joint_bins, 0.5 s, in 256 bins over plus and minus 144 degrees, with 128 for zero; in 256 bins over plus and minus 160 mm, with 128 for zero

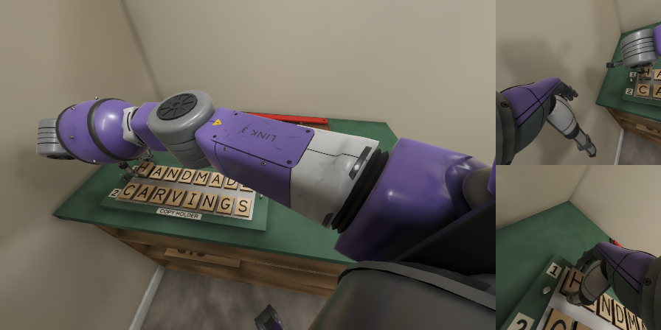R joints 112 -8 -103 39 59 -88 99, 658 -22 48, -5 -6 -100, 65 -76 2, 49, tips 15 14 124, 23 78 125, 7 78 125, -10 43 56. L joints 83 39 -16 114 47 -115 30, 525 251 247, 0 0 -100, -100 0 0, 96, tips 15 12 123, 21 -106 124, 4 -106 125, -13 -107 122. Torso joints 418. Base. Head -40 47. Camera 152 -51 449, 52 -44 -73, -64 -76 0

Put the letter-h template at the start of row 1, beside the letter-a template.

126 128 132 127 124 127 127 91 128 128 128 128 128 128 128 128 128 128 128 128 128 128 128 128 128 128 128 255 128 128 128 128 128 128 128 128 128 128 128 128 127 128 128 128 128 128
